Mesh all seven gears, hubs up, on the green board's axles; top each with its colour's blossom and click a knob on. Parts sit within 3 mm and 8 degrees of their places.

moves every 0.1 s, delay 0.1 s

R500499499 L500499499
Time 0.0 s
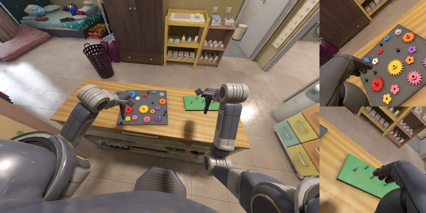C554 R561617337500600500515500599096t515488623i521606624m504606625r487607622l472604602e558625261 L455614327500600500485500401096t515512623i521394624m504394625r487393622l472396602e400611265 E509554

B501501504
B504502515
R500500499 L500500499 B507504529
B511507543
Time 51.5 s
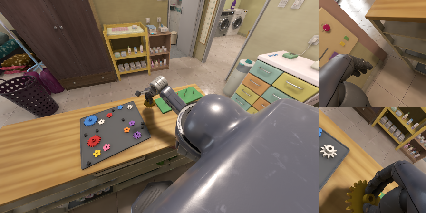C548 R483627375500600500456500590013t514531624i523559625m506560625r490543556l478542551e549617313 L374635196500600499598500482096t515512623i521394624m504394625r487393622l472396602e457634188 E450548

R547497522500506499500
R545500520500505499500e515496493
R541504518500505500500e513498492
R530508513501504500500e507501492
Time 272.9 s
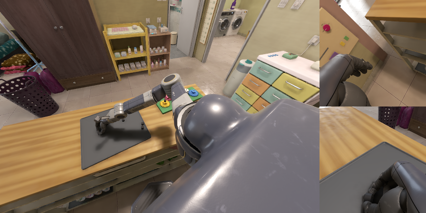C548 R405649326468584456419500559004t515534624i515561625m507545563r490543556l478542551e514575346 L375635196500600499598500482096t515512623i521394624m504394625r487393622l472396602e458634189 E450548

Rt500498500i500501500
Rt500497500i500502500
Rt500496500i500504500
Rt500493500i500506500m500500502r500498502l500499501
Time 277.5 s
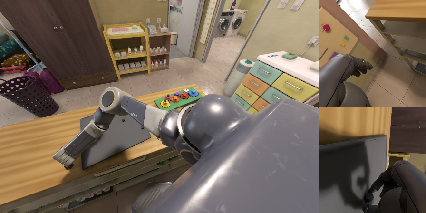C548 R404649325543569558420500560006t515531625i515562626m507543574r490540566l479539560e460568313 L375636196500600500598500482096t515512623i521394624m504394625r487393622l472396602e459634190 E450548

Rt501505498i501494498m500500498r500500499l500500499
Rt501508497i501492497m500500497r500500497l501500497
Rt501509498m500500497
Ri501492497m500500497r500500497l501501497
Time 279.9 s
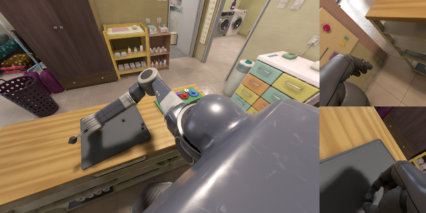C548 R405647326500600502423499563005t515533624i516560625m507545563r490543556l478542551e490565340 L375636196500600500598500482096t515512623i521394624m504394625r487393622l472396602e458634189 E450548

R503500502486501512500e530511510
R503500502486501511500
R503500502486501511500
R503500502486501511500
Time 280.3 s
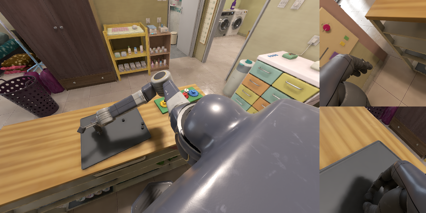C548 R405646326483597481424499565005t515533624i516560625m507545563r490543556l478542551e503571344 L375635195500600500598500482096t515512623i521394624m504394625r487393622l472396602e458634189 E450548

R503501502486501511500
R502502502487501511500e521514500
R502503501489501510500
R502505500493500506500
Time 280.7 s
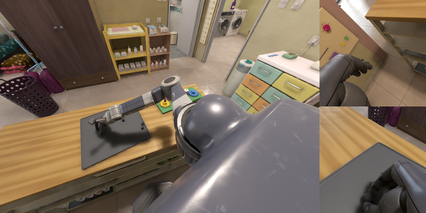C548 R405647326467587463425500566005t515533624i516560625m507545563r490543556l478542551e514578345 L375635196500600499598500482096t515512623i521394624m504394625r487393622l472396602e458634189 E450548

R501507499
hold
R501501499
Rt501507499i500493498
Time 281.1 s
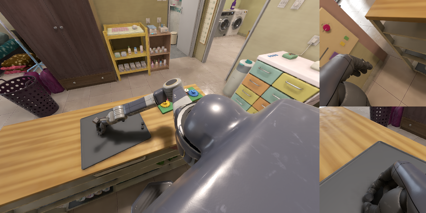C548 R405649326464584459425500566005t515532624i516560625m507545563r490543556l478542551e516580345 L375635196500600499598500482096t515512623i521394624m504394625r487393622l472396602e458634189 E450548

hold
Rt501505499i500495499
Rt500502499i501498499
Rt500499500i501500500
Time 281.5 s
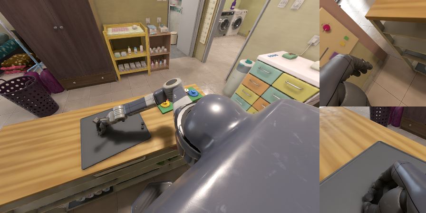C548 R405649326464584459425500566005t515533624i515561626m507545563r490543556l478542551e516580345 L375635196500600499598500482096t515512623i521394624m504394625r487393622l472396602e458634189 E450548

Rt500497500i501501500
Rt500496500i500503500
Rt500495500i500504500
Rt499494500i499505500m500499505r500498504l500498504
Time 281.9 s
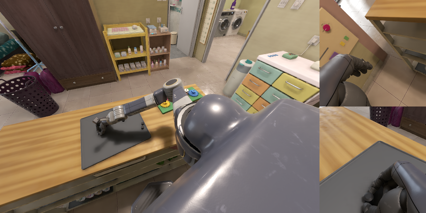C548 R405649326464584459425500566009t515530624i516563625m507545563r490543556l478542551e516580345 L375635196500600500598500482096t515512623i521394624m504394625r487393622l472396602e458634189 E450548

Rt499494500i499504500m500498507r500499504l500499503
Rt499494501m499499509r500498507l501498506
Rm499500506
Rt500496501m499501504r500500504l500500503
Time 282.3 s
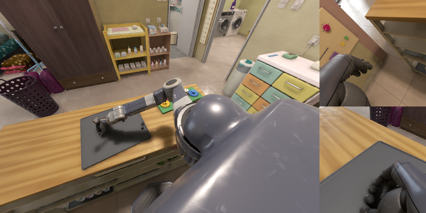C548 R405649326464584459425500566016t515525624i515568625m506543571r490541562l478540555e516580345 L375635196500600499598500482096t515512623i521394624m504394625r487393622l472396602e458634189 E450548

Rm500500502r500500502l500500502
Rm500500502r500500502l500500502
Rl501499502
Rt499498500
R500499499r500500501
R500493499
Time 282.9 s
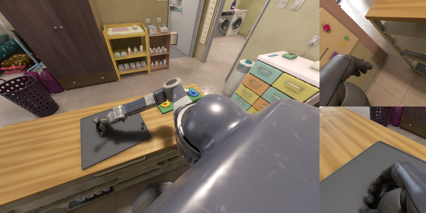C548 R405649326464584459425500566017t515523624i515568625m506543574r490541565l479539559e516580345 L375635196500600499598500482096t515512623i521394624m504394625r487393622l472396602e458634189 E450548

R501486500
R501482500t500502500e501486504
R501483499t500503500e499487503
R501489499e500491502
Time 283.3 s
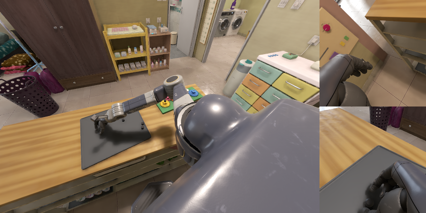C548 R405643326464584459425500566018t515523624i515568625m506543574r490541566l479539559e516577346 L375635195500600499598500482096t515512623i521394624m504394625r487393622l472396602e458634189 E450548

Re500496501
Rt500501500
hold
Ri500501500
Rt500496501i500506501m500500504
Rt500485502i500518502m499504521
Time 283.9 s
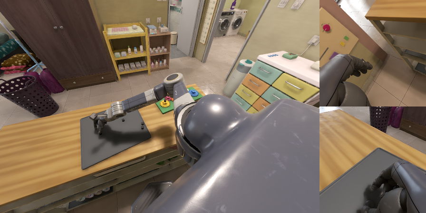C548 R405641326464584459425500566016t515525624i515568626m506543574r490541566l479539559e516574346 L375635196500600499598500482096t515512623i521394624m504394625r487393622l472396602e458634189 E450548

Rt500472501i503525501m498525543
Rt500469498i507528498m499550546
Rt500477496i506520497m499558528
Ri505512497m502536508
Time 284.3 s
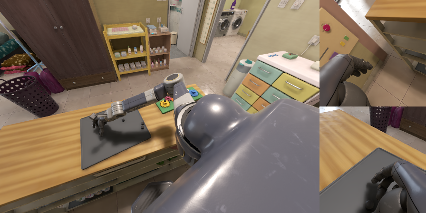C548 R405641326464584459425500566065t515500626i518594627m504565617r490541566l479539559e516574346 L375635196500600499598500482096t515512623i521394624m504394625r487393622l472396602e458634189 E450548

Rm502519500
hold
Rt500507502i501498501m500496500
R500495499t500517501i501490500m500489499
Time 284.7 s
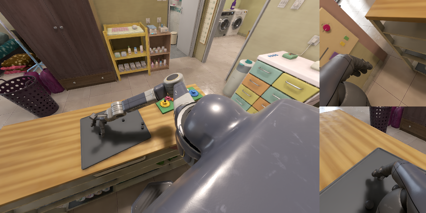C548 R405641326464584459425500566096t515488623i523603625m506605626r490541566l479539559e516574346 L375635196500600500598500482096t515512623i521394624m504394625r487393622l472396602e458634189 E450548

R500490499501500500500t500517501
R500489499504501496500i500491499m500488500
R499491498508501492500t500511500i500491499m500488500
R498494496511500490500t500514500i500489500m500488500
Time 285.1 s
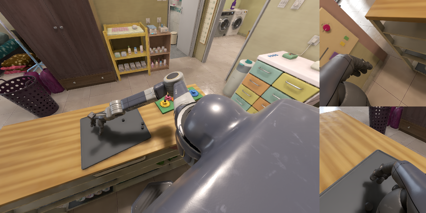C548 R405638326466586461425500567072t515505624i524592625m506593625r490541566l479539559e516572346 L375635196500600499598500482096t515512623i521394624m504394625r487393622l472396602e458634189 E450548

R499497496512500490500t500514500i500488500m500488500e475482498
R499498496513500489500t500511500i500488500m500488500
R499498497513501489500t500499500i500492500m500492500
R499499497512501489500t500502500i500498500m500499500r500500499
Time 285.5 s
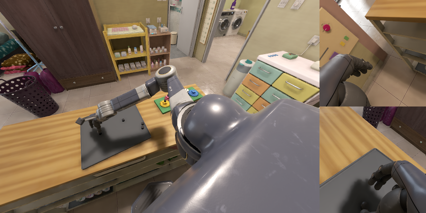C548 R405637325480595477426500567042t515520624i524578625m506577625r490541566l479539559e506565346 L375635196500600499598500482096t515512623i521394624m504394625r487393622l472396602e458634189 E450548

R499501497512500489500t501500500i500498500m500498500r500499500
R499504497511500490500t500504500i500496500m500497500
R499507497510501492500t500501500i500499500m500499500e476494490
R500509498506501495500t500506499i500497499m500497499r500501499l500500499e483499492
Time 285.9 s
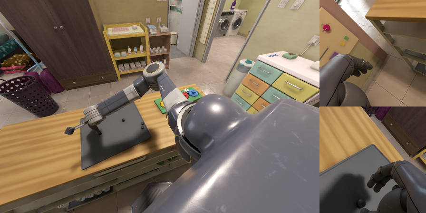C548 R405638325496600495426500567037t515521624i524573625m506572625r490540566l479539559e494560342 L375635196500600499598500482096t515512623i521394624m504394625r487393622l472396602e458634189 E450548

R500510499t500501500i500499500m500499500r500501500l500500501e492505496
R501508500t500505499i500497500m500497500r500500499l500500499e498505499
Rt500499501i500499501m500500501r500500501l500500501
R501499499t500499500
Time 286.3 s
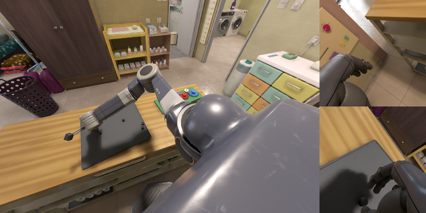C548 R405642325500600500427500568031t515524624i524571625m506570625r490540566l479539560e489561340 L375635195500600500598500482096t515512623i521394624m504394625r487393622l472396602e458634189 E450548

hold
R501500499t500503500i500496500m500496500
R501505500t500505500i500494500m500494500
R502510500i500493499
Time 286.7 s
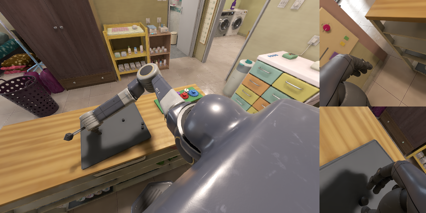C548 R405643325500600500427500568028t515525624i524568626m506568626r490540566l479539560e490561340 L375635196500600500598500482096t515512623i521394624m504394625r487393622l472396602e458634189 E450548

R502512500t500504500i500494500m500494500
R502511500t500504500i500494500m500494500
R502507500t500504500i500495500m500494500
Rt500504500i500494500m500494500
